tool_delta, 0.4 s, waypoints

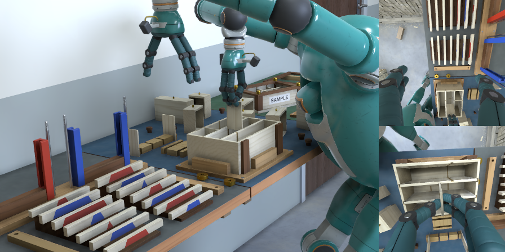R 110 413 1730, -3 100 -6, -60 -7 -79, 0, tips 0 -8 145, 12 7 147, -12 8 147. L -59 270 1434, 1 100 0, -75 1 66, 126, tips 0 75 145, 12 -74 147, -12 -74 147. Base. Camera 598, -1 27 96, 100 5 0

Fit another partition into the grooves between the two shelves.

R500499515t500523486i500480490m500482490 B500500500
